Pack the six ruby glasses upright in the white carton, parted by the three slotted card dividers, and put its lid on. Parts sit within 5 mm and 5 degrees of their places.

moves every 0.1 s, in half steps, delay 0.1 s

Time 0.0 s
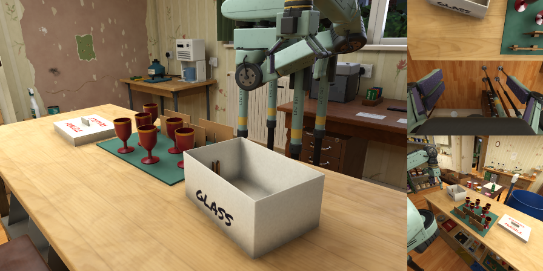C520 R558528435500600500430500571120e616506493

hold
B501502504
B505509513
B509517525
B513525536
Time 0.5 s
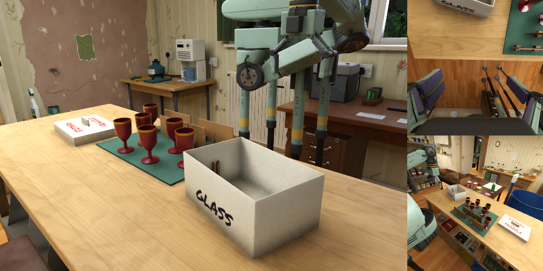C520 R563528432500600499428501569120e618506491

B516532546
B518536552
B519538555
B518537554
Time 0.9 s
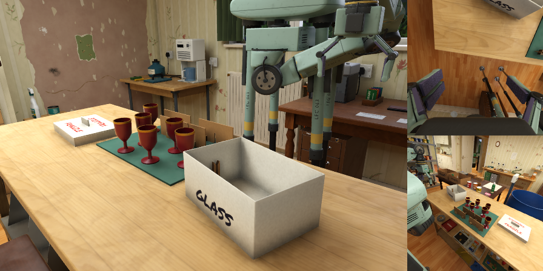C520 R590528414500600500419500558120e634506482

B517535552
B515531545
B513524536
B509517525
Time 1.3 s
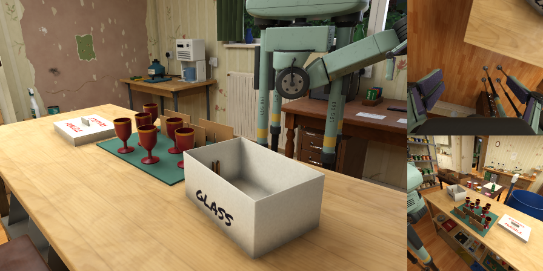C520 R620529401500600500411500546120e655506474

B504508512
hold
hold
hold
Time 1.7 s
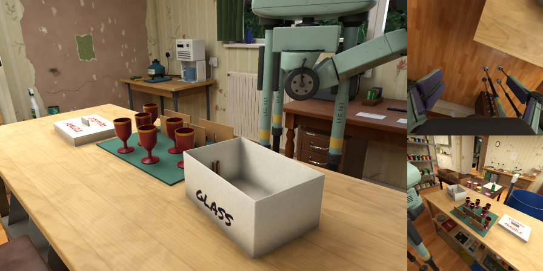C520 R627528399500600500410500543120e662507472

hold
hold
hold
R470500516500504500470
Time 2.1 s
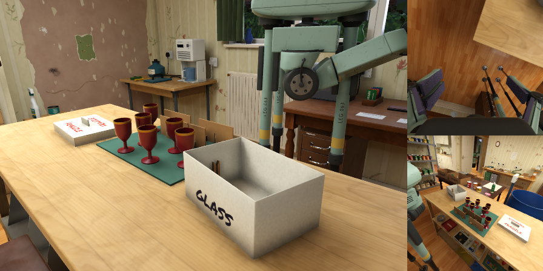C520 R627528399500600500410500543120e662506473

R441502533500510500460
R422504543500522500460e498496499
R416506545502530501460e496496495
R416508545502534501460e494498487
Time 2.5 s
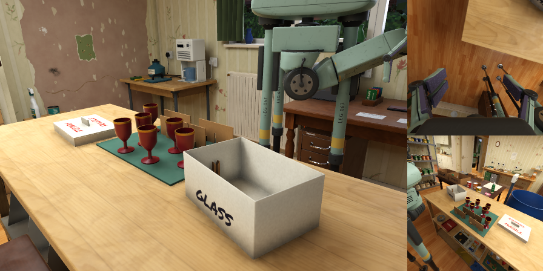C520 R614529406501600500415501553106e662506473

R416510545502536501460e494502480
R417512544502536501460e493502474
R417514544502536501460e489500469
R417516544502536501460e484498466
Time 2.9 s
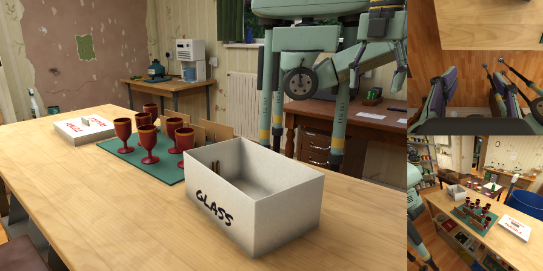C520 R596531415501600500432501573069e660506469

R416516545501536503460e480496461
R415514547501538503465e477500451
R417514544502536501500e470504440
R417516544502536501500e462500437
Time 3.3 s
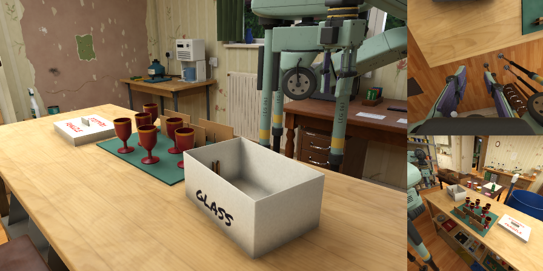C520 R578535425501600500454501589033e656505460

R414516544502536501500e456494436
R416514545501536503500e449498431
R416514545501538503500
R417514544502536501500
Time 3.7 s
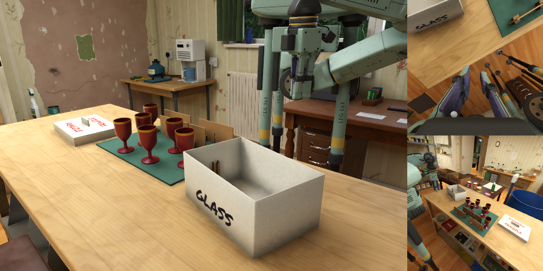C520 R559538434500600500480500598021e646504446

R417516544500536500500e428478449
R416516545499536502500e416492438
R416514545501536503500e405508429
R416514545502536501500e399508435
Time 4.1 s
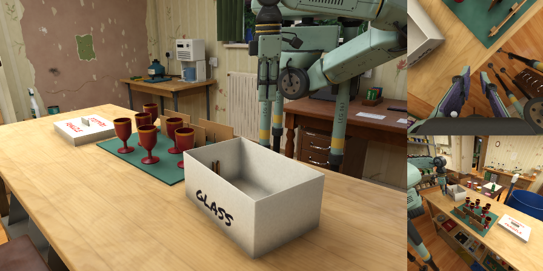C520 R541541444501600499507500600021e630501433

R417516544502536501500e390518438
R417516544501536503500e388514452
R417516544501536503500
R416514545499536502500
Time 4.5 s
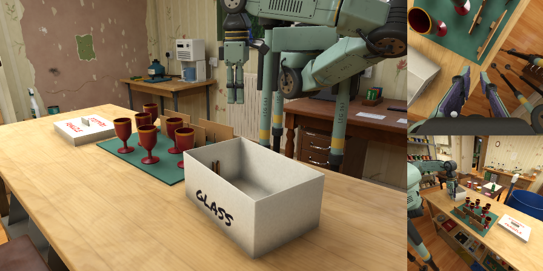C520 R523545453500600500534500594021e607503419

R416514545499536502500e378520476
R417514544500536500500e379528481
R418516542502534501500e392516497
R413516546501532503500e396504509
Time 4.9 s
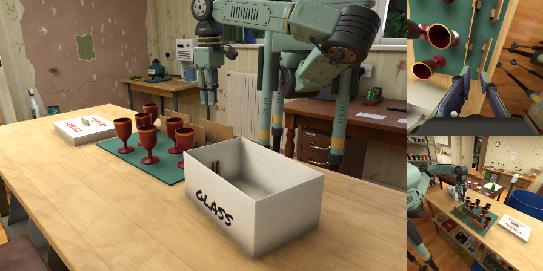C520 R505548463501600500558499582021e581505415

R413514546501528503500e401502517
R422514540499518502500e415498521
R439512532499508502500e436496521
R459506523
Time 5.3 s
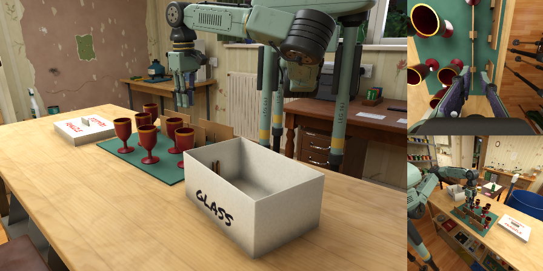C520 R487551472501600500571499570021e559506418

R477502509
R489500502
hold
hold
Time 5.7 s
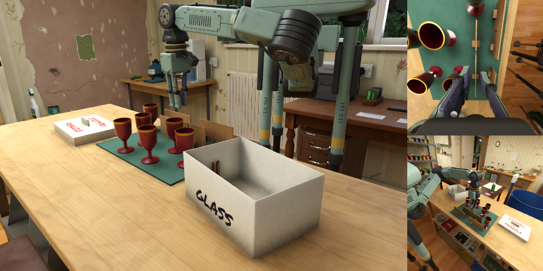C520 R483552475500600500571500570021e553505420

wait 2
R502522501
R501546503
R501562503e499524490
R499564502e499524490
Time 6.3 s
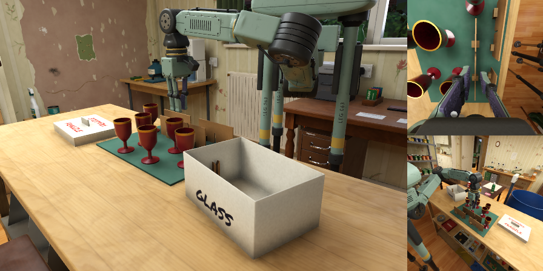C520 R483556475500600500571500570021e553508419

R500552500e498520492
R500538500500500500493e500516493
R500524500e500510496
R502514501
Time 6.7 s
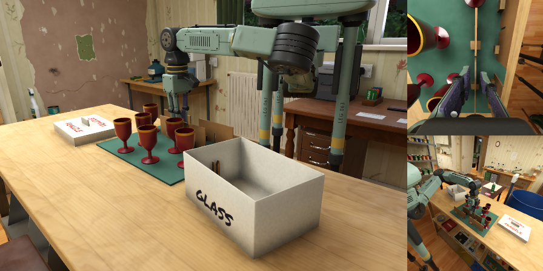C520 R483568475500600500571500570020e552512418

R500506500
hold
hold
R500500500502500501486
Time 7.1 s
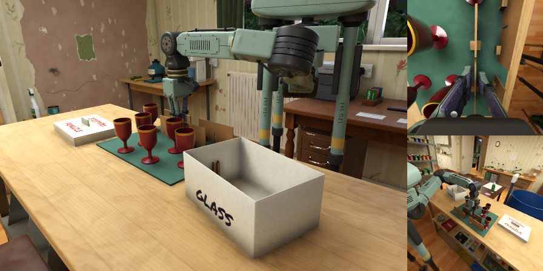C520 R483570475500600500571500570014e552513417

hold
R500500500500500500500
hold
hold
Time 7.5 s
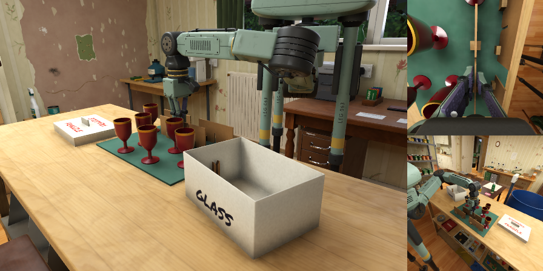C520 R483570475500600500571500570004e552513417

hold
hold
hold
hold
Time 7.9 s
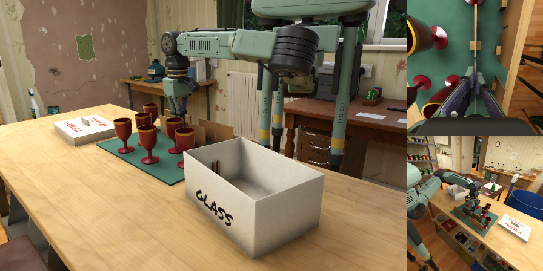C520 R483570475500600500571500570002e552513417

hold
R500466500
R501432498
R504412491e512464510
R507406478e521458511
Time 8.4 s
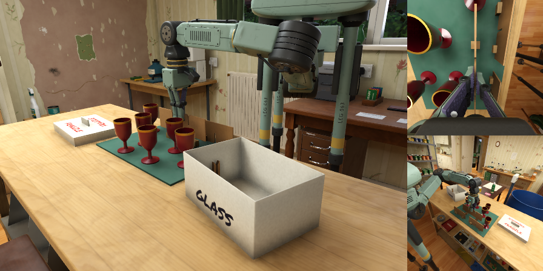C520 R483560475500600500571500570002e553511418

R514416457
R521430435
R527454418500502500500
R532472406e561508480
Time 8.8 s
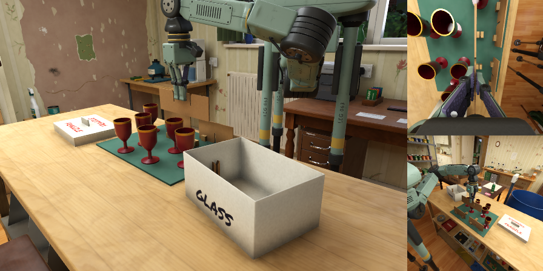C520 R486543464499600500571500570002e560505418

R533486402e560512481
R532492399e557518482
R532498399e553522484
R533500402498502499500e548520488
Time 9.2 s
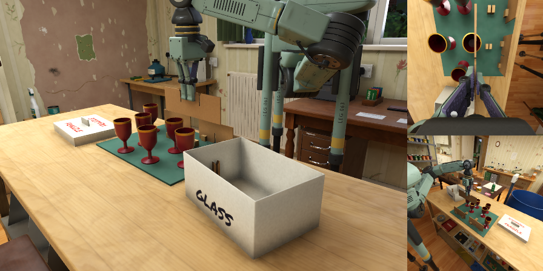C520 R494540443499600501572500569002e573508414

R532500399e554502497
R533500402e554486504
R534500400e547494502
R531500404e533510497
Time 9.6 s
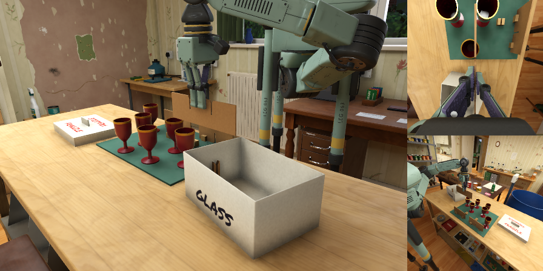C520 R501540421500600501573500569002e585509413

R531502401e528514497
R531502401e522506500
R531500404498502499500e522486507
R531500404e516484508
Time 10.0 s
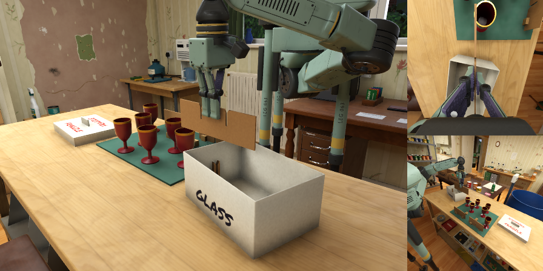C520 R509541397500600501573499568002e592511413

R527498415e509494504
R520500432e503502499
R512500455
R505500477
